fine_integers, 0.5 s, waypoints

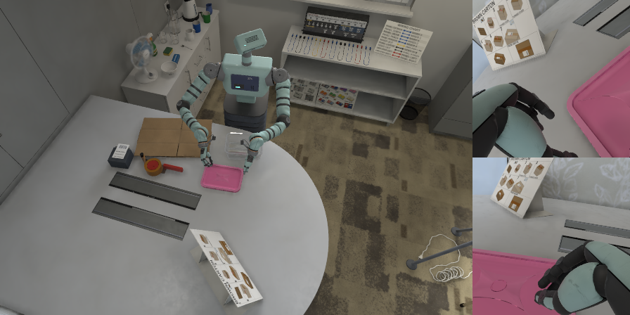R 611 -133 1116, 26 58 -77, 95 -30 10, 2, tips 12 32 104, 17 47 105, 3 47 105. L 636 90 1152, -1 -17 -98, -100 5 0, 32, tips 13 -8 104, 13 -70 105, 5 -36 63. Base. Camera 1660 230 2758, -56 -11 -82, -16 99 -2
61149,-13321,111611,-21367,-16253,-8522,231,1243,3182,10431,1750,4668,10542,312,4678,10494,63590,8964,115200,20784,-21745,1816,3234,1258,-845,10447,1294,-7028,10532,527,-3649,6286,0,0,0

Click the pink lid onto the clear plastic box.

64134,-19655,113455,-20294,-19201,-4926,247,1315,3139,10443,1748,4691,10562,310,4654,10484,63568,8904,115210,20779,-21743,1812,3277,1269,-813,10448,1307,-7047,10532,528,-3651,6297,-7,-3,-1
